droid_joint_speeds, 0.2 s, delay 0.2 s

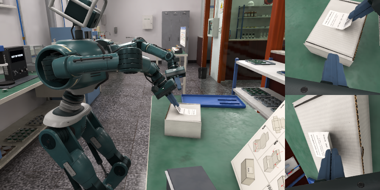R joints 98 4 -107 98 -121 76 10, 493 55 114, 58 1 -81, -81 -2 -58, 0. L joints 110 68 -120 107 126 -39 -64, 491 221 156, 32 -65 -69, -95 -24 -22, 0. Torso joints 359. Base. Camera 598 -956 478, -25 92 -30, 97 26 -2

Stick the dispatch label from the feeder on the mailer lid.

[-0.06, -0.01, 0.09, -0.23, 0.33, 0.00, -0.30, 0.87, 0.00, 0.00, 0.00, 0.00, 0.00, 0.00, 0.00, 1.00, -0.001, 0.000, 0.000, 0.00]
